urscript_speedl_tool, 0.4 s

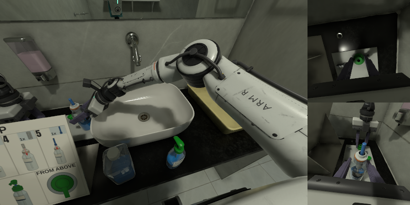R -359 366 315, -84 54 -11, -13 0 99, 59. L -548 429 298, 0 100 0, -26 0 97, 45. Base. Camera 460, 0 67 74, 100 0 0

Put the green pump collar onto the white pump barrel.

speedl(in_tool([0.000, 0.000, 0.000, 0.00, 0.00, 0.00]), a=5) # right
rq_move(158) # right
speedl(in_tool([-0.014, -0.012, -0.100, 0.00, 0.00, 0.00]), a=5) # left
rq_move(186) # left
set_base([0.000, 0.000, 0.000])
